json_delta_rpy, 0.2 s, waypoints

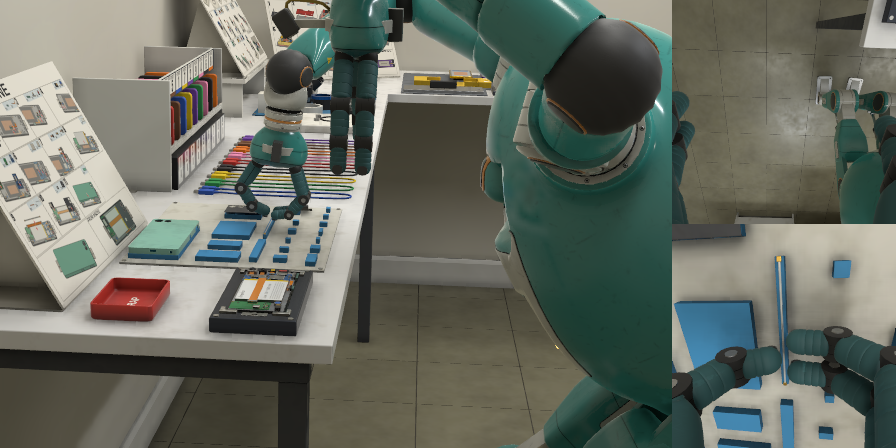R 497 -252 789, 12 0 -99, -99 -2 -12, 3, tips 0 -10 129, 12 10 131, -12 9 131. L 321 382 1038, 0 0 -100, 0 -100 0, 126, tips 0 75 145, 12 -74 147, -12 -74 147. Base. Camera 250 1468 1251, 8 -96 -26, -100 -9 2

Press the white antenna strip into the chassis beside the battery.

{"right": {"position": {"x": 1.8, "y": -7.1, "z": -6.0}, "rotation": {"roll": -0.3, "pitch": -0.7, "yaw": -0.4}, "thumb": {"thumb_x": 0.0, "thumb_y": 0.2, "thumb_z": 0.1}, "index": {"index_x": 0.0, "index_y": 0.1, "index_z": -0.7}, "middle": {"middle_x": 0.0, "middle_y": 0.1, "middle_z": -0.7}}, "left": {"position": {"x": 0.4, "y": 0.2, "z": 0.0}}, "base": {"forward": -0.2, "left": 0.0, "turn_left": 0.0}}
